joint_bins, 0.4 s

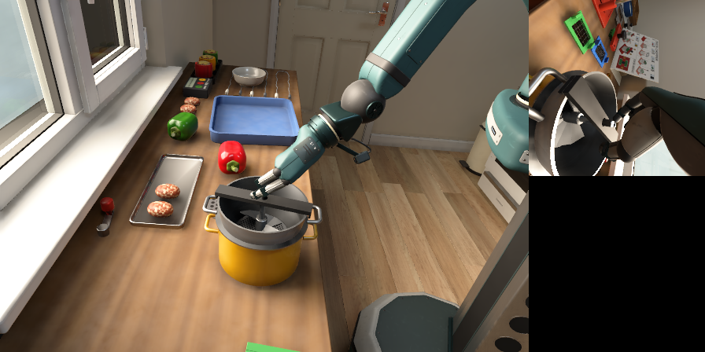R joints -43 44 104 -21 -54, 546 426 179, 64 -7 -77, 12 99 1, 25, tips 15 19 124, 16 76 126, 6 44 74. Torso joints 767. Base. Camera 342 959 583, 30 -78 -56, -91 -40 7

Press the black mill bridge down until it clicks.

125 136 127 120 128 67 128 128 128 127 128 128 128 128 128 128 128 128 128
